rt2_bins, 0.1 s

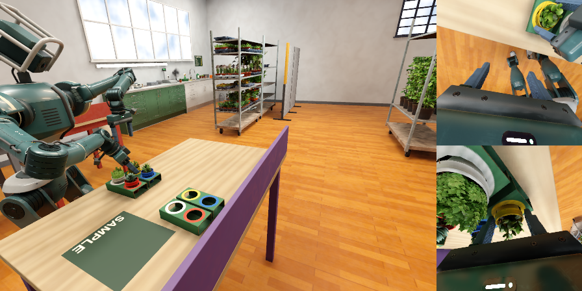R 385 -10 58, 39 31 -87, -58 81 2, 62. L 316 120 178, 0 0 -100, -48 -87 0, 80. Base. Camera 765 -913 501, 3 93 -36, 100 -5 -4

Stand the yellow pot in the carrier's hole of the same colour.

0 128 128 128 128 128 128 86 128 128 128 128 128 128 70 128 128 128
